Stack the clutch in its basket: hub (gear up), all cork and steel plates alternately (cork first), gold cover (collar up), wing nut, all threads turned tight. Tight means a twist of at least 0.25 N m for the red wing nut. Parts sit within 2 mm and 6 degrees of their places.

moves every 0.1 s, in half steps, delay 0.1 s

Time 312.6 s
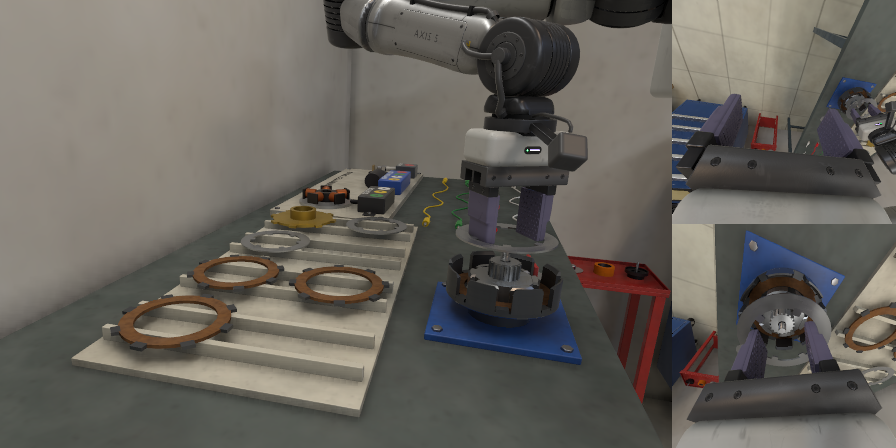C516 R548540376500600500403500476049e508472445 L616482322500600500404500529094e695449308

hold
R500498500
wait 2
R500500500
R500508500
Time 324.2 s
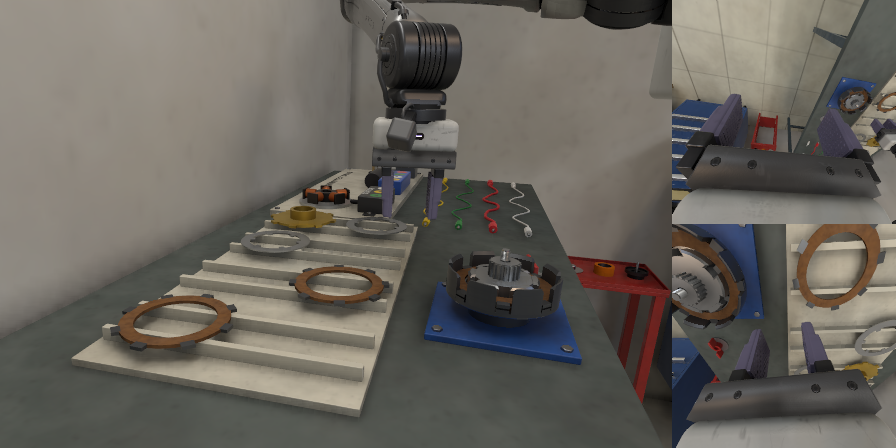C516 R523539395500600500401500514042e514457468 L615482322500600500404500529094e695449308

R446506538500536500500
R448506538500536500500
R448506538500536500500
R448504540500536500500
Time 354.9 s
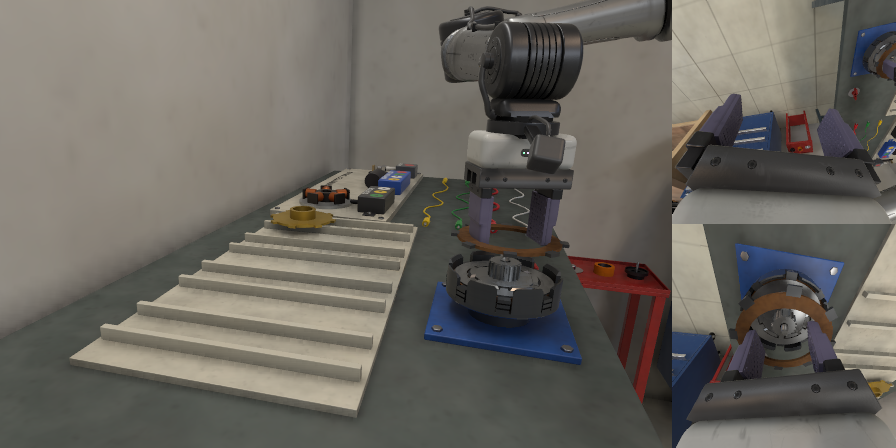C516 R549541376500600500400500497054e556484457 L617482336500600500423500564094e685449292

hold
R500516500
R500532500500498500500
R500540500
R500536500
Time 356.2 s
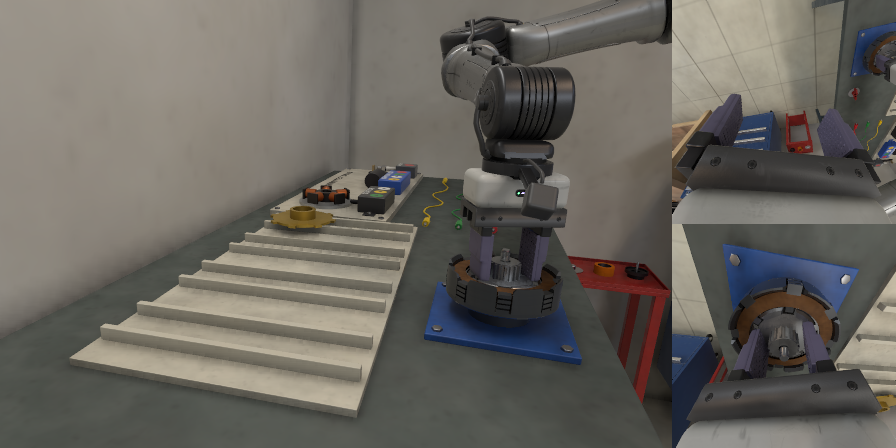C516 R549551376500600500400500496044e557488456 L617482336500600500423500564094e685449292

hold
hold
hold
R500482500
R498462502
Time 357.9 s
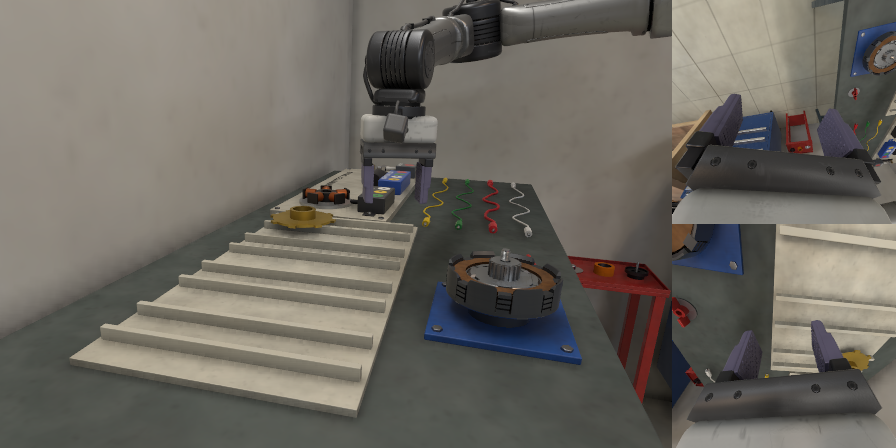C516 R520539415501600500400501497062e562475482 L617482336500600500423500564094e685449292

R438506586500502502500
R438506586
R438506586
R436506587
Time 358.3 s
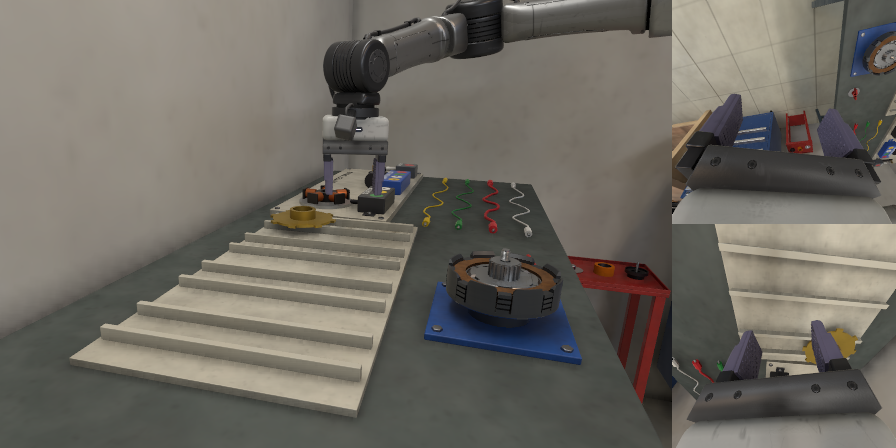C516 R507540434500600500400500498062e564473488 L617482336500600500423500564094e685449292

R438508586e498494498
R440510584
R443516577
R449530568
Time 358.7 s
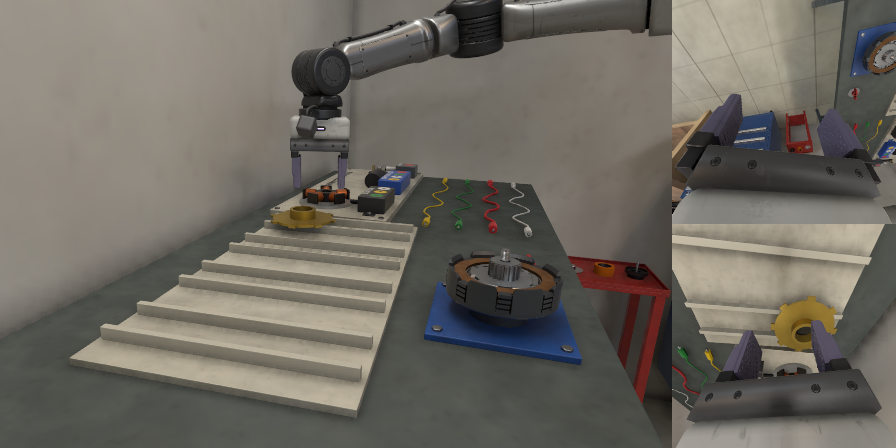C516 R492543455500600499400500498062e564473486 L617482336500600500423500564094e685449292

R467536545
R486536521
R495524505
hold
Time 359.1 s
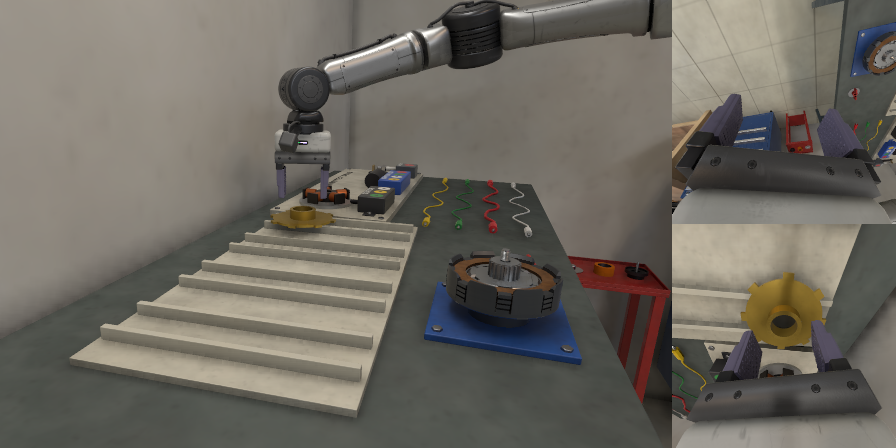C516 R487549462500600500400500498062e562477482 L617482336500600500423500564094e685449292

hold
hold
R500500500500502500500
hold
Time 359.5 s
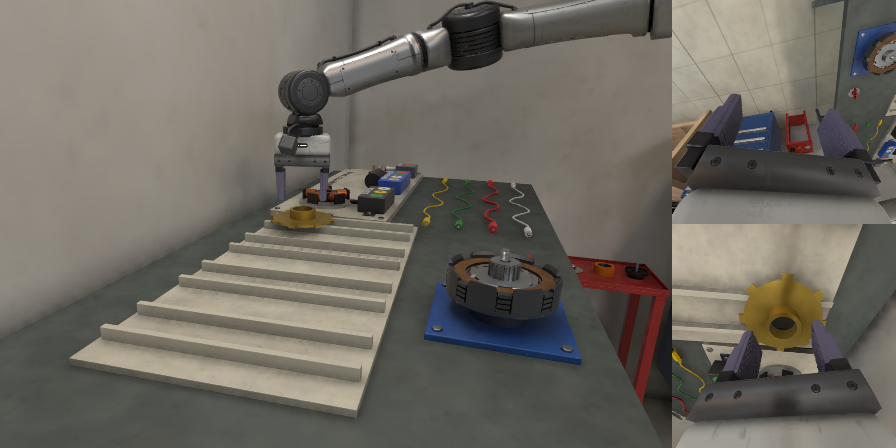C516 R487549461500600500400500498062e562478482 L617482336500600500423500564094e685449292

R500508498
R500522498
R502532498
R502536500
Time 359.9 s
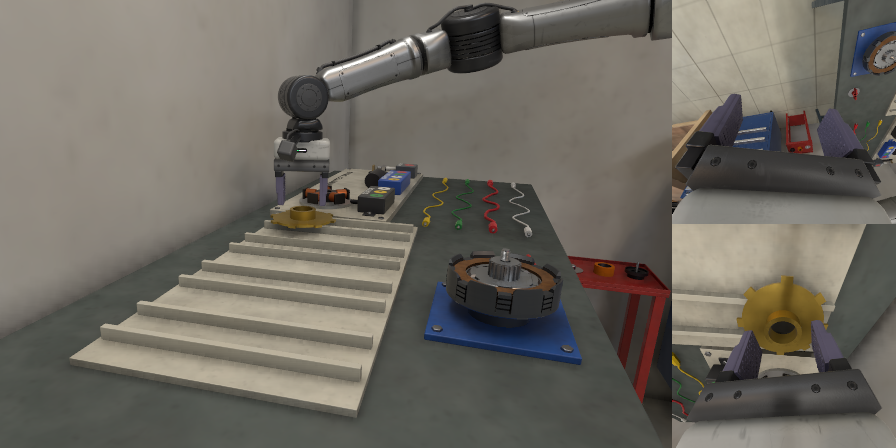C516 R487553461500600500400500499062e562479481 L617482336500600500423500564094e685449292

R500528500500500500476
R500514500
R498504500
hold
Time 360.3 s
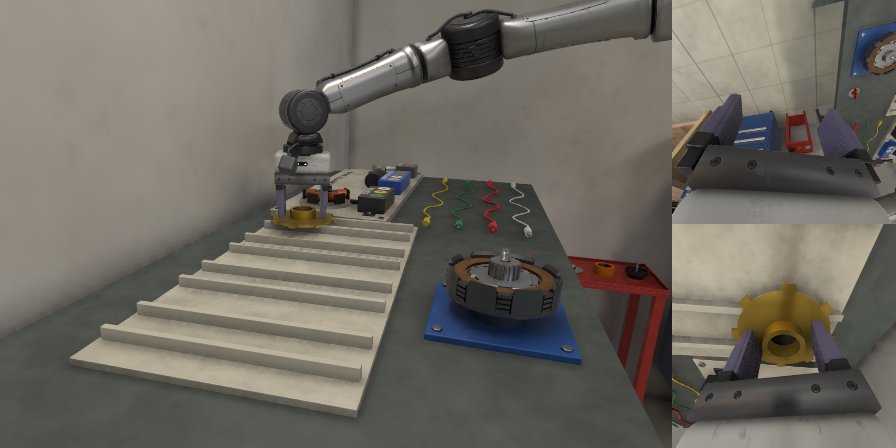C516 R487557461500600500400500499062e562482478 L617482336500600500423500564094e685449292

hold
hold
hold
hold
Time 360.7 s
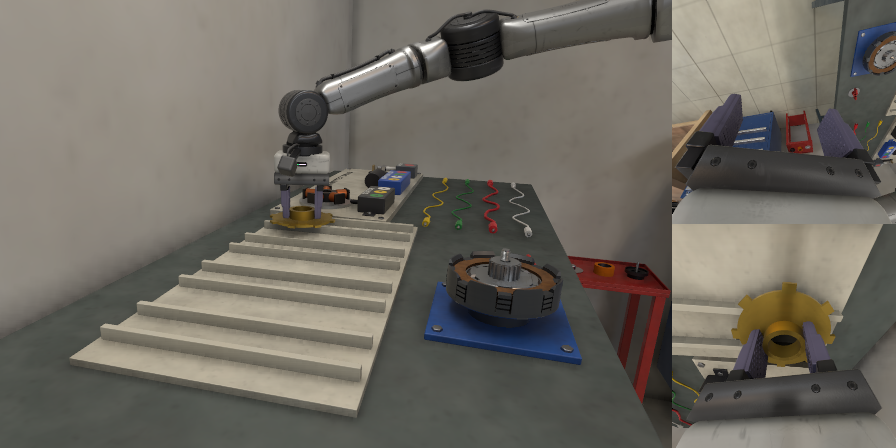C516 R487557461500600500400500499045e561482478 L617482336500600500423500564094e685449292

R500482500
R502460500500500500490
R502432498
R506414491
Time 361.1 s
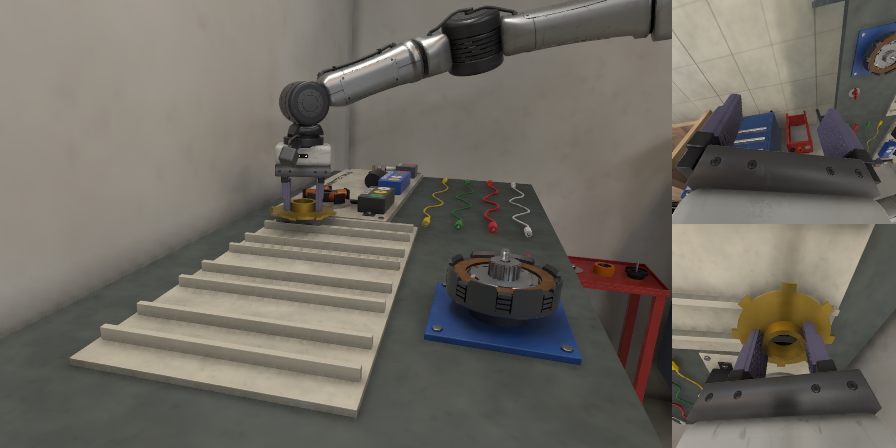C516 R488552461500600500400500499045e562480480 L617482336500600500423500564094e685449292

R522416465
R540434440
R555464423500502500500
R560484416
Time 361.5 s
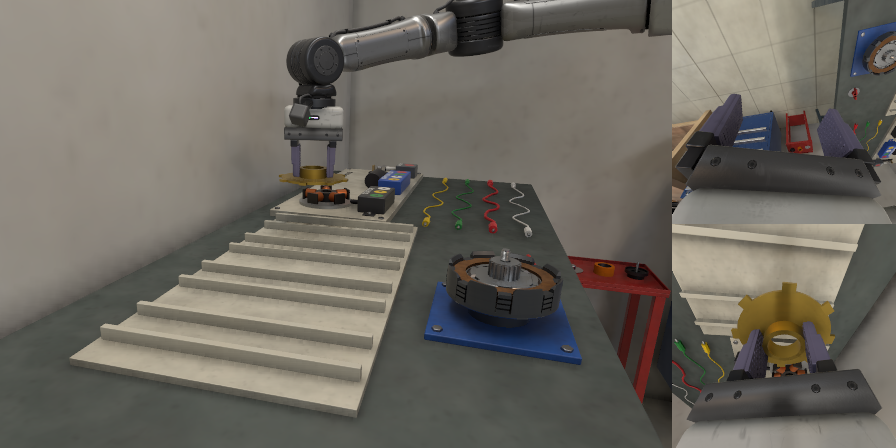C516 R495536450499600500400499499045e565471489 L617482336500600500423500564094e685449292

R562496414
R561498412
R563500411500502498500
R563500411
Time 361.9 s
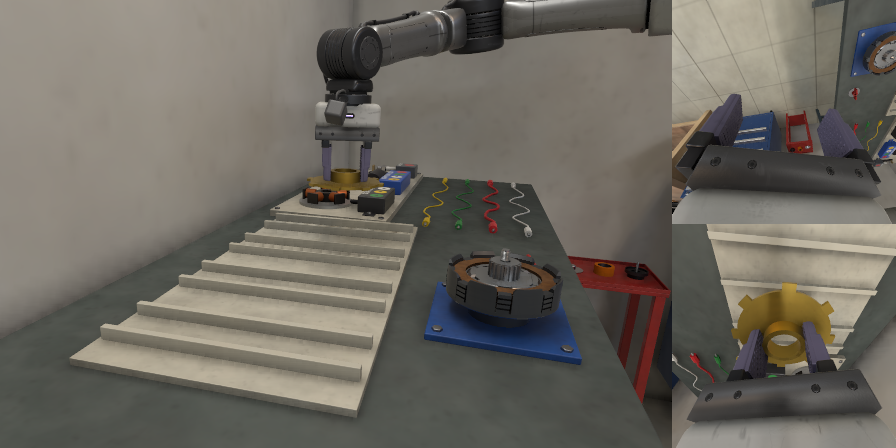C516 R507536433499600500400499500045e565471489 L617482336500600500423500564094e685449292

R561500412
R561498412e487506472
R561498412500502500500
R560496414
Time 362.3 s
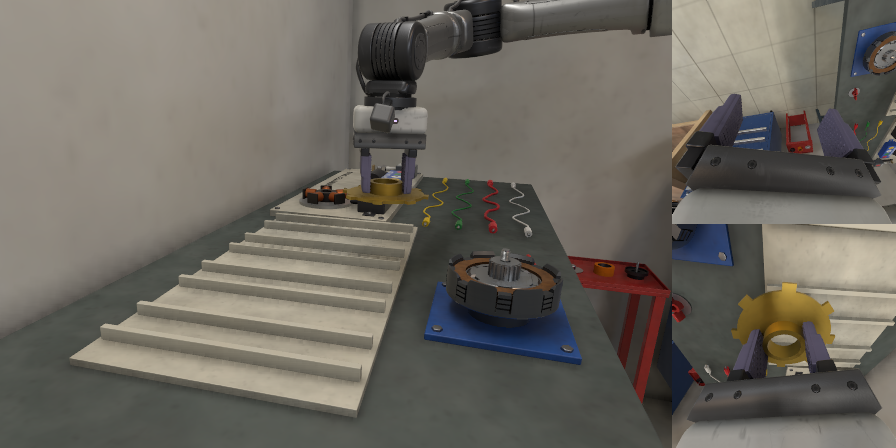C516 R521536414500600500400500501045e563473484 L617482336500600500423500564094e685449292

R562498414
R562498414
R562500414498502498500
R560500414
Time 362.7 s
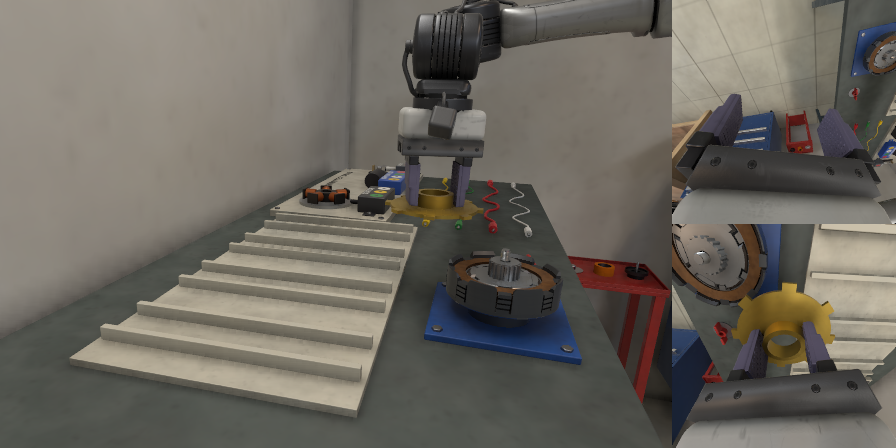C516 R534536396500600500400500502045e559477474 L617482336500600500423500564094e685449292

R558500416e486518435
R553504423500500500500e489514437
R539512444
R523516467
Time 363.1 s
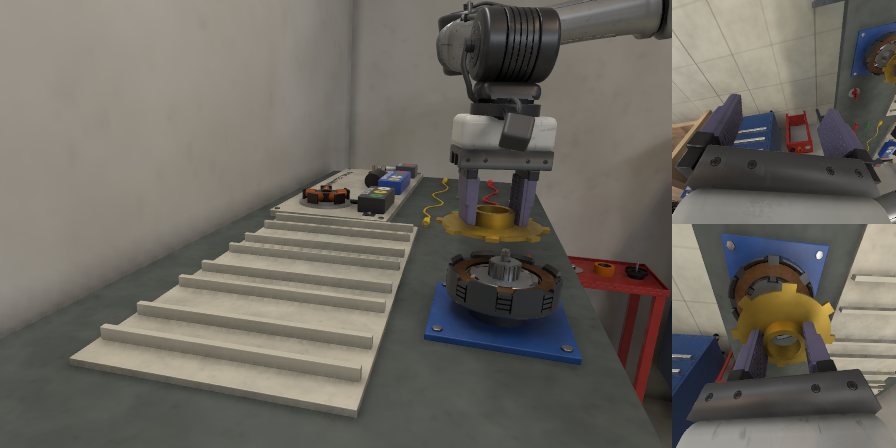C516 R546537378500600500400500503045e556482461 L617482336500600500423500564094e685449292

R510510488
R502502498
hold
hold
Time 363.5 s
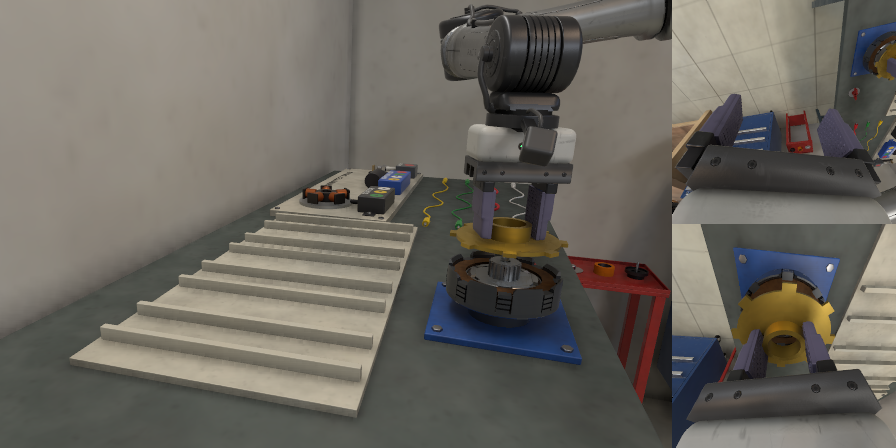C516 R548539376500600500400500503045e556483457 L617482336500600500423500564094e685449292

R500514500500502500500
R502532502
R502540502
R500536500
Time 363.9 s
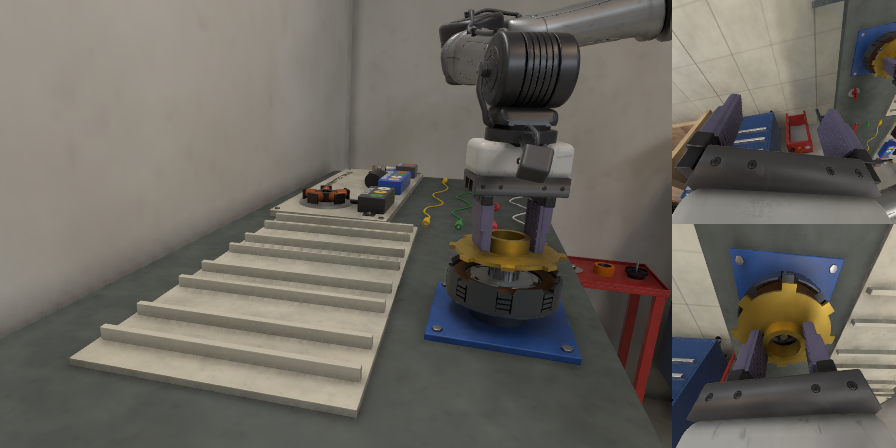C516 R548544376500600500400500504045e556485456 L617482336500600500423500564094e685449292

R498526500
R498516500500500500513
R500508500
R500504500
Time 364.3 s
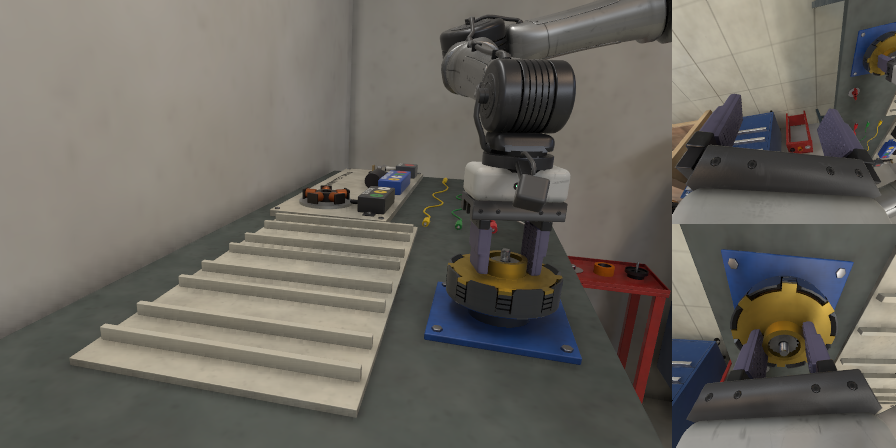C516 R548549376500600500400500504045e557487456 L617482336500600500423500564094e685449292

R500504500500500500500
hold
hold
hold
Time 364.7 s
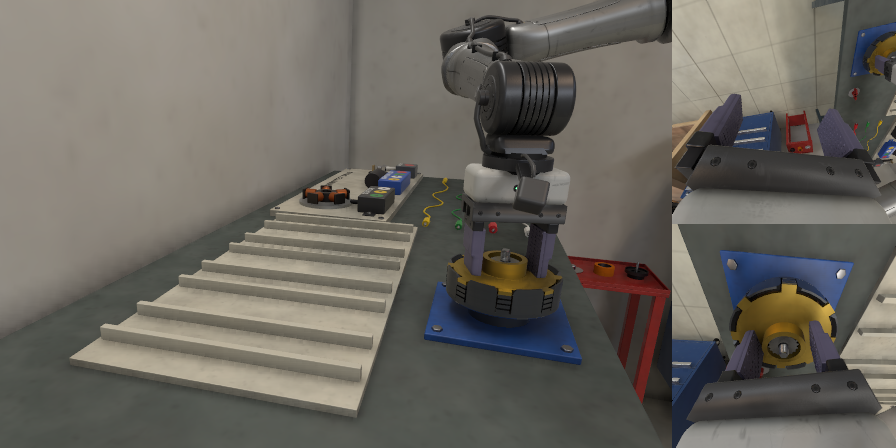C516 R548550376500600500400500504058e557488456 L617482336500600500423500564094e685449292

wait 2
R500480500
R503460504
R511446516500502500500
R523446536500504500464
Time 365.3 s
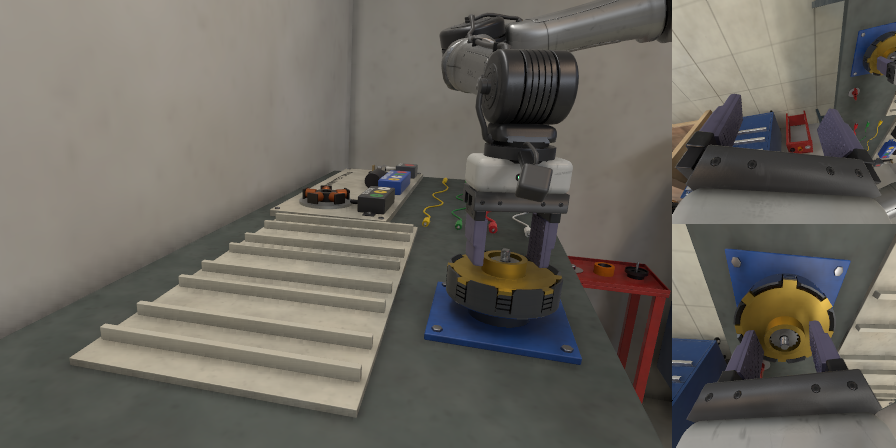C516 R549545376500600500400500504058e557486457 L617482336500600500423500564094e685449292

R542472564500508500500
R556504583502510500500
R562522592502510500500
R561526591500510500500
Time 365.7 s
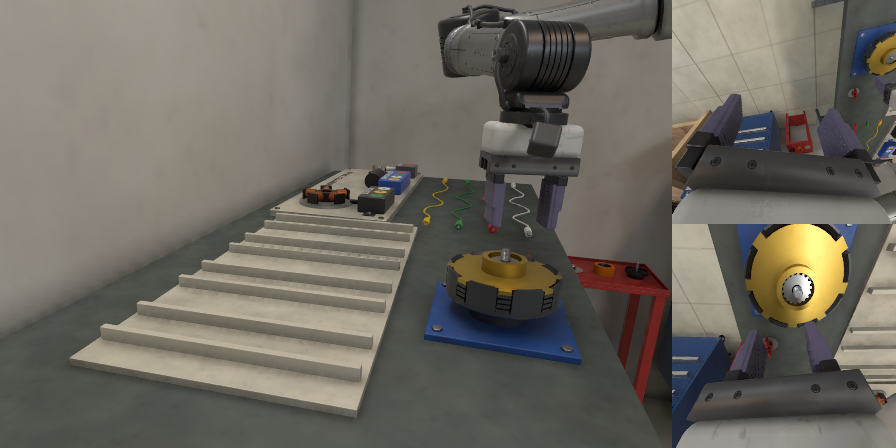C516 R557539388499600500400499509045e558482469 L617482336500600500423500564094e685449292

R556534585500510498500
R550542574500508498500
R533546549500506500500
R516542523
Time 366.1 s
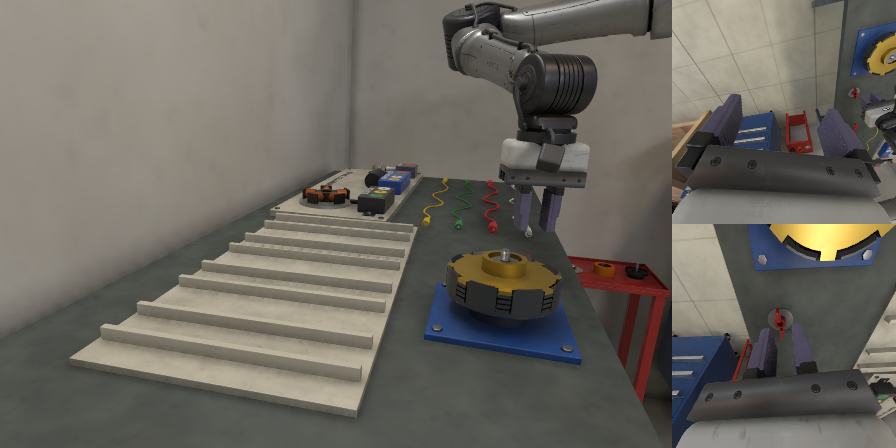C516 R569547407500600500401500516022e564477485 L617482336500600500423500564094e685449292

R505524507
R500508502
hold
hold
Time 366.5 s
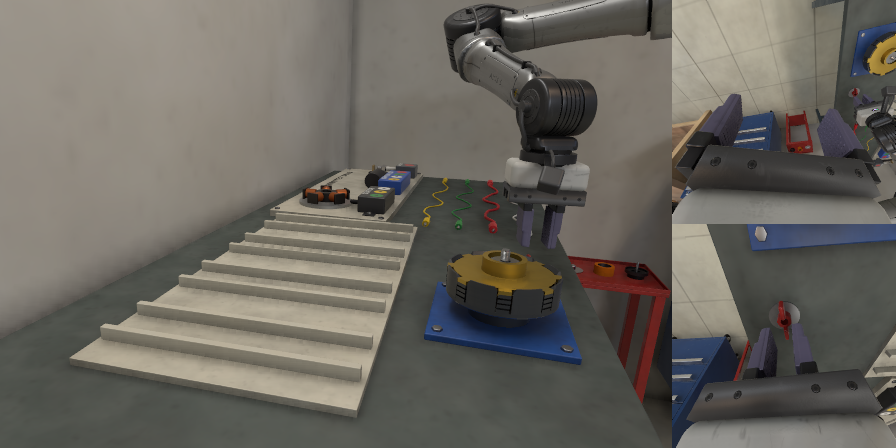C516 R571552410499600500401499517022e565478486 L617482336500600500423500564094e685449292

R500514498
R497528496
R500534498
R500532498500498500478
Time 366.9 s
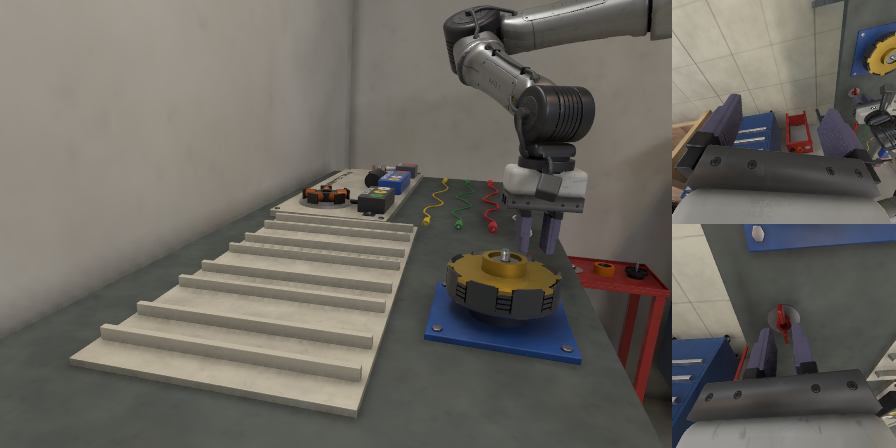C516 R571555409499600500402500517022e564479486 L617482336500600500423500564094e685449292

R500520500e496502491
R500508500500500500500
hold
hold
